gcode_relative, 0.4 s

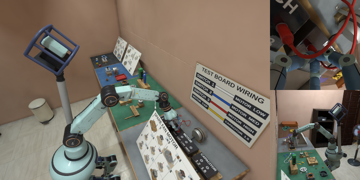R 647 -140 87, 27 -52 -81, 36 -73 58, 1, tips 0 -7 144, 9 4 144, -8 4 146. Base. Camera 251 -664 899, 18 78 -59, 95 -29 -9

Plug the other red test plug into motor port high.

G91 G1 X0.1 Y-0.1 Z1.7 A0.0 B0.0 C0.0 S9.9
M100 (thumb) 0.0 -9.3 1.6
M100 (index) 8.2 4.9 2.9
M100 (middle) -9.7 6.2 2.2
